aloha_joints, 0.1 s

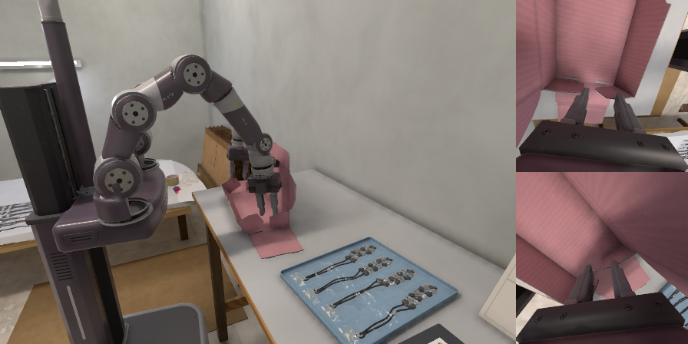R joints -11 22 28 95 -9 31 141, 466 -133 66, 10 -5 -99, 84 -53 11, 32. L joints 0 21 27 94 1 44 91, 429 178 80, -12 0 -99, -99 -2 12, 46. Torso joints 604. Base. Camera 230 -939 503, 23 91 -34, 97 -26 -3
[-0.007, 0.371, 0.469, 1.649, 0.011, 0.770, 1.587, 0.49, -0.196, 0.382, 0.484, 1.661, -0.159, 0.532, 2.458, 0.34, 0.604, 0.000, 0.000, 0.000]

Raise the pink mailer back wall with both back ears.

[-0.006, 0.384, 0.479, 1.636, 0.009, 0.712, 1.588, 0.49, -0.190, 0.405, 0.482, 1.646, -0.147, 0.543, 2.450, 0.35, 0.602, 0.000, 0.000, 0.000]
